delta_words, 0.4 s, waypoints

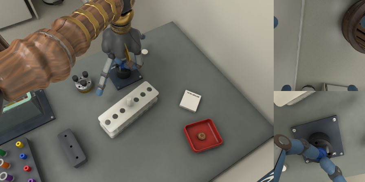R -37 628 475, 0 100 0, -87 0 50, 10, tips 0 -15 163, 145 0 158, 0 15 162, -146 0 158. L -165 578 964, 0 100 0, -6 0 -100, 195, tips 0 110 179, 110 0 179, 0 -110 179, -110 0 179. Base. Camera 688, 2 86 50, 100 -2 0

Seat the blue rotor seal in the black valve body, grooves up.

R down 3 tipaway 0 open 4t500499501i501500499m499503502r500500500 L right 0 tipaway 0 B500500500
